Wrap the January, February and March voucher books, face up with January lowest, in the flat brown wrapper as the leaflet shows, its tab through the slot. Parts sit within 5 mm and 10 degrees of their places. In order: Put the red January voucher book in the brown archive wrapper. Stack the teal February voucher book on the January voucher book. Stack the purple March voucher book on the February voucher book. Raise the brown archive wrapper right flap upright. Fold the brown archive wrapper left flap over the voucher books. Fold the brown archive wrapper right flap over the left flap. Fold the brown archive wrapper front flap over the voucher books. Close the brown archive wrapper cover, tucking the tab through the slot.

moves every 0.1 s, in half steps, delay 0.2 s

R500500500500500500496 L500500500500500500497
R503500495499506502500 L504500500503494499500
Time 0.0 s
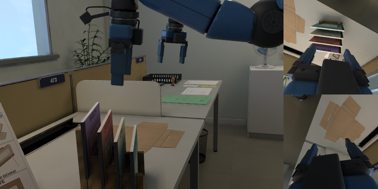C511 R530524539487599506408490463094e603495500 L486522416490599512487511401094e564493389

R507500488500518504485 L510498499504484500488
R515504479500534507500 L518498497507466500500
R522508467500552512475 L527500498513448498487
R531508453497568517500 L537500497518432497500
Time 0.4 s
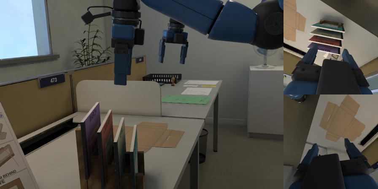C511 R531525537486599507405488473081e604495499 L487522416489598514497513401082e565494388

R535510446494580522484 L543498495524420496488
R537512443493586524500 L545498495526414492500
R537512443491588527484 L547500496528414491488
R537512443489586531500 L544500496530414490500
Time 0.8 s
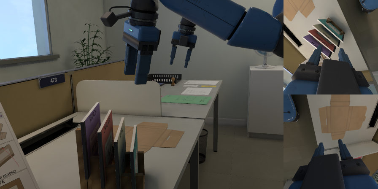C511 R537527527478596514407475526049e616502491 L495522415482596521549527417058e574499385

R537512443486586531487 L544500496532414486488
R536512444483584532500 L544500496534416486500
R536512444481582535496 L547500496535418484488
R537512443480580537500 L547500496536420482500
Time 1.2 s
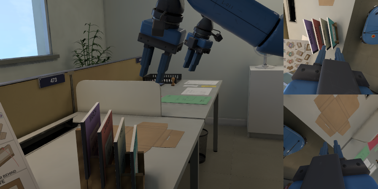C511 R546529514468592524451463579022e633506482 L506522414474592529590534473033e588504381

R536510444479578539500 L544500496536422482500
R535510446477576538500 L542498497539424482489
R534512448476572539500 L542498497541426478500
R531510453477564538500 L543500495544428477497
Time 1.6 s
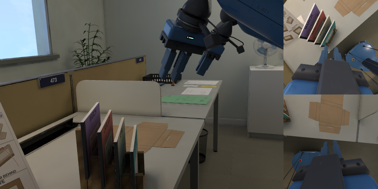C511 R554532501460586533516471594018e651506478 L516522414465587535590520538014e604506378

R525508462480550533500 L544500496545428476500
R518504474486536524500 L546498497547428472495
R509502485490522513500 L545498495550428472500
R504502493495510504500 L545500495551430473500
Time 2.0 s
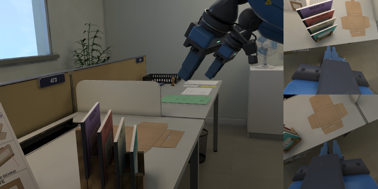C511 R560534492454580539560495580018e663504482 L525522413459580542555485582000e620506374

L544500496553432471500
R500500500500500500500 L544498496555434467500
R500500500 L544498496555436467500
L540498496548444471500
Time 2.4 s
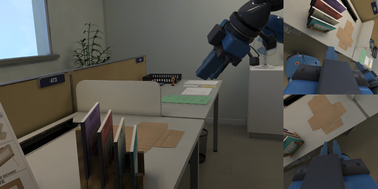C511 R561534491454579540566500575018e664504484 L535522412451572549500444583000e638502372

L533498496541456475500
L523498497531468484500
L513500498518482490500
L505500499508492495500
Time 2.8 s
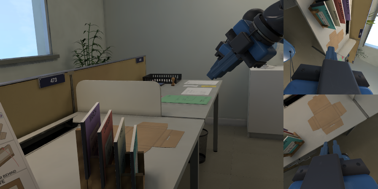C511 R561534491454579540566500575018e664504484 L544521411446566552459425552000e653495371

hold
hold
hold
hold
B501498502
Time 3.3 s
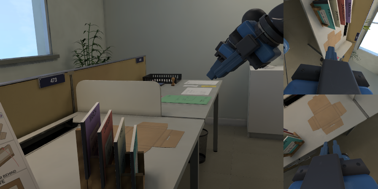C511 R561534491454579540566500576018e664504484 L545521410444564553454423545000e656493372

B504491507
B508481514
B513471522
B517462529
B521454534
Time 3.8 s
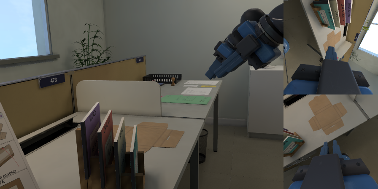C511 R559534492453579540564499577018e663504489 L545521411443564552453423543000e657493376

B524448539
B526444543
B528442545
B528443545
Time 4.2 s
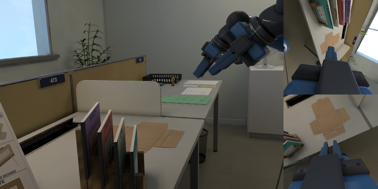C511 R549534505449579534556500583018e653504511 L543521424438564545449423539000e659493399

B526444543
B524447541
B522453536
B519460531
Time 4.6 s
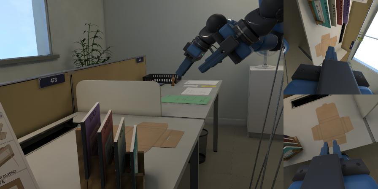C511 R534534519445579527544500590018e636504540 L539521438433564536444423531000e657493429

B514469525
L501500494 B509478517
B505488509
hold
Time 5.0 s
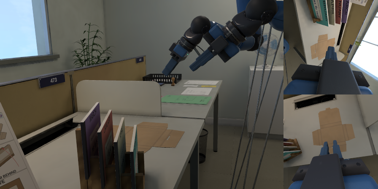C511 R523534528443579521535500594018e621504558 L536521447430565530441424526000e654493450

hold
hold
hold
hold
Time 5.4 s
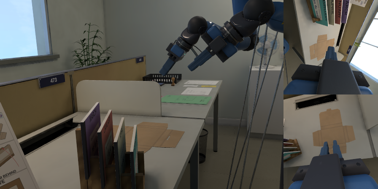C511 R520534529442579520533500594018e619504561 L535521449429564528441423525000e653493453

hold
R499502502 L499502502
R501508498e500508500 L501508498e500508500
R502518497e500520500 L502518497e500520500
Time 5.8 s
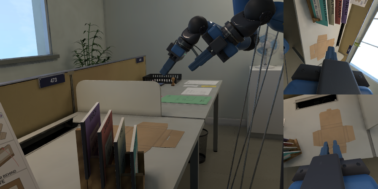C511 R520534529442579520533500594018e619504561 L535521449429564528441423525000e653493453

R501526498e500530500 L501528498e500530500
R500534500e500536500 L500534500e500536500
R499544502e502540501 L499544502e500540500
R499552502e502540501 L499552502e502540501
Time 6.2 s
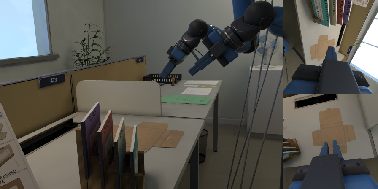C511 R520538529442579521533500594018e619508561 L535525448429564529441423525000e653497453

R500546500e502540501 L500546500e500540500
R500542500e500540500 L501542498e500540500
R500540500e500540500 L501540498e500540500
R500538500e500540500 L500538500e500540500
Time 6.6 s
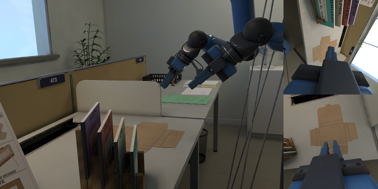C511 R520549529442579520533500594018e619516561 L535536449429564529441423525000e653506453

R500538500e500540500 L500538500e500540500
R500540500e500540500 L500540500e500540500
R500538500e500540500 L500538500e500540500
R500540500e500540500 L500538500e501540498
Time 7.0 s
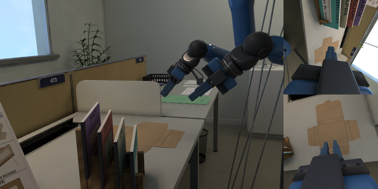C511 R520558529442579520533500594018e619525561 L535545448429564528441423525000e653515454

R500538500e500540500 L500538500e501540498
R500538500e500540500 L500540500e500540500
R500538500e500540500 L500538500e500540500
R500540500e500540500 L500538500e500540500
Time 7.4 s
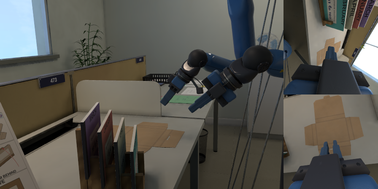C511 R520567529442579520533500594018e619534561 L535554449429564528441423525000e653524453

R500540500e500540500 L500540500e500540500
R500538500e500540500 L500540500e500540500
R500536500e500540500 L500538500e500540500
R500538500e500540500 L500538500e500540500
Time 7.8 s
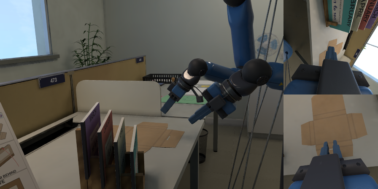C511 R520576529442579520533500594018e619543561 L535563449429564528441423525000e653533453

R500542500e500540500 L500540500e500540500
R500540500e500540500 L500540500e500540500
R500538500e500540500 L500538500e500540500
R500534500e500540500 L500534500e500540500
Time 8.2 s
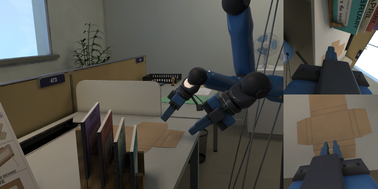C511 R520585529442579520533500594018e619552561 L535571449429564528441423525000e653542453

R501528498e498540499 L500528500e498540499
R501520498e498530499 L500520500e498530499
R500510500e500514500 Le500514500
L500502500
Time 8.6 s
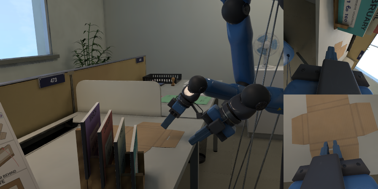C511 R520592529442579520533500594018e619561561 L535579449429564528441423525000e653551453

hold
hold
hold
R502510501
R503522502
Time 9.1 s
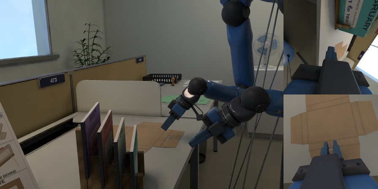C511 R520593529442579520533500594018e619563561 L535580449429564528441423525000e653553453

R505532503
R506536501
R504532500
R503524499
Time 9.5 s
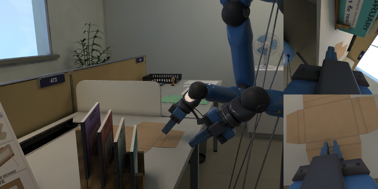C511 R521599529442579521533500594018e620563562 L535580449429564528441423525000e653553453

R503516499
R502508501
R500506500
R500506500
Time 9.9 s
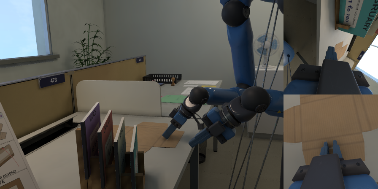C511 R521603529442579521533500594017e621562562 L535580449429564528441423525000e653553453

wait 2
R501506498
R502506492500502500500
R503506479498506499500
R506508464498508499500 L500500500
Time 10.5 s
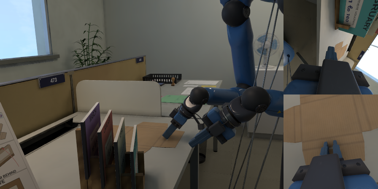C511 R521603529442579521533500594017e621562563 L535580449429564528441423525000e653553453

R503508448498510496500
R503508437496510495500
R501508433496510495500
R501508436497510498500
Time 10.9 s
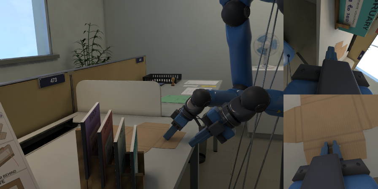C511 R522603524442577526540499592017e615564562 L535580449429564528441423525000e653553453

R501508444497506498500
R502508457495502497500
R501508471495500497500
hold
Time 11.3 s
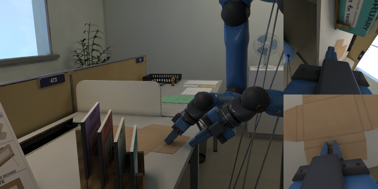C511 R522603512445577531548499588016e606565555 L535580449429564528441423525000e653553453

hold
hold
hold
R499502490
